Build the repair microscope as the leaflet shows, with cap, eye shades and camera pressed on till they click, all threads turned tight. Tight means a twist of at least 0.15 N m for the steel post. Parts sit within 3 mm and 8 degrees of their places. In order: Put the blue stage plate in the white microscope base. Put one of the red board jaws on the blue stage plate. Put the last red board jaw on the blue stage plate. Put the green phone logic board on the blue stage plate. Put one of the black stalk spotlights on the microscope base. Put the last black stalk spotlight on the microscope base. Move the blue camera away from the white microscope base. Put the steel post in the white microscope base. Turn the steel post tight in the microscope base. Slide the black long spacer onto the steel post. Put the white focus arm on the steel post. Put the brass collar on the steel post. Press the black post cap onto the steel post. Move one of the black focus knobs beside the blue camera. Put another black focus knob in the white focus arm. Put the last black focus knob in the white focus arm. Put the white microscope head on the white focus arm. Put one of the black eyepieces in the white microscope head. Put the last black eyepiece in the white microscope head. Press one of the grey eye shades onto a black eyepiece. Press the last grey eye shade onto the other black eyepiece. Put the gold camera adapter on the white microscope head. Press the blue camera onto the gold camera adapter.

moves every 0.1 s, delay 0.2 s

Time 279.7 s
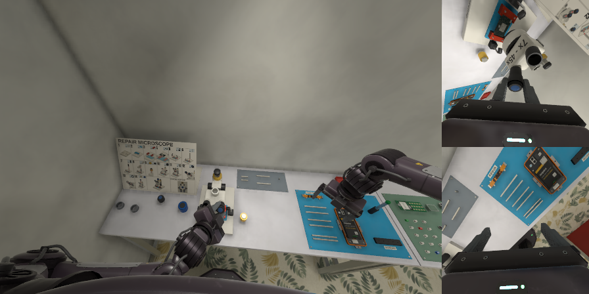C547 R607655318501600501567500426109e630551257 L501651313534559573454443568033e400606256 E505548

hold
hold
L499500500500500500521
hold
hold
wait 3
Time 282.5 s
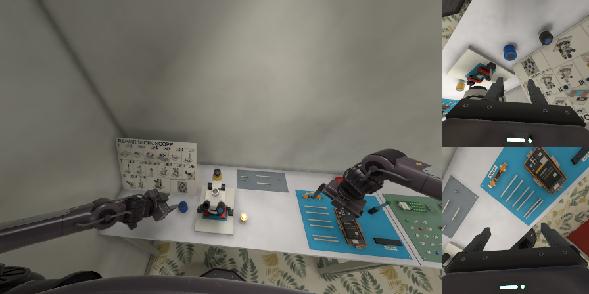C548 R607655317501600501567500426109e631551256 L439672330525586545427486567054e376568255 E505548

L464524524486489500500
L471522519489492500500
L479519513492494501500
L488515506496496501500
L496511501
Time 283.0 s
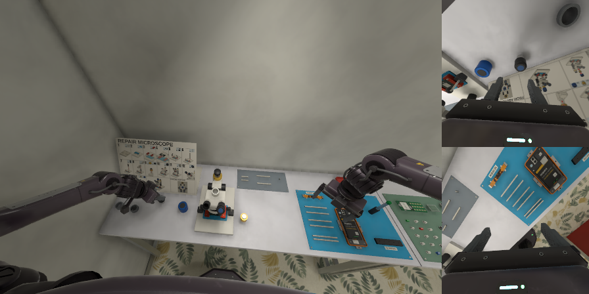C548 R607655317502600501567499426109e631551255 L423684341519594529417500555054e381576263 E505548

L500507499
L500502499
hold
hold
hold
hold
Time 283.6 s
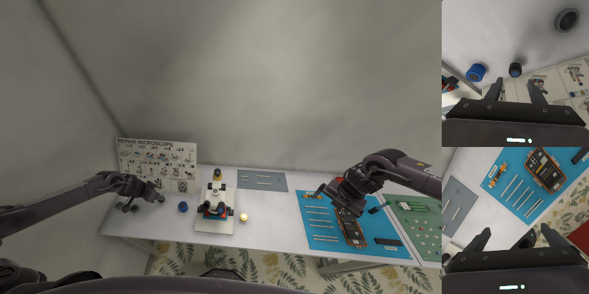C548 R607655317501600501567500426109e631551256 L422686341519594529417500555054e382578265 E505548

hold
hold
hold
L501499499
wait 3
L501505499
L501511499
L500518499
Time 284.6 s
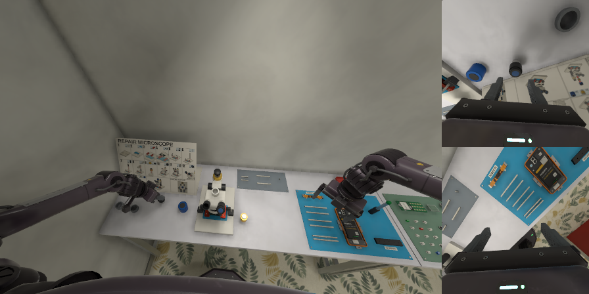C548 R607655317501600501567500426109e631551256 L422687341519594529417500555054e382579265 E505548

L500522499
L501520498
L500513499500500500500
L499506499
hold
